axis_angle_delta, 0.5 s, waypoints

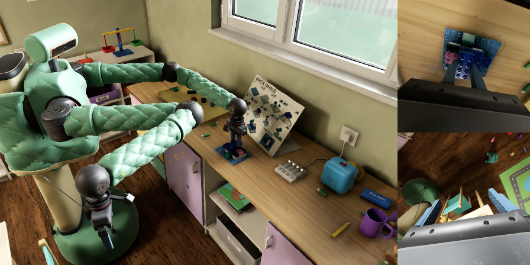R 259 -764 958, 0 0 -100, 0 -100 0, 110. L 857 -267 800, 0 0 -100, -36 93 0, 30. Camera 420 -1374 1712, 18 79 -58, 97 -24 -3

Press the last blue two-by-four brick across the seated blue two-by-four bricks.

right position: 0.0 0.0 0.0; rotation: 0.01 -0.09 -1.00 0.2
left position: 0.0 0.0 -1.4; gripper: 0.0
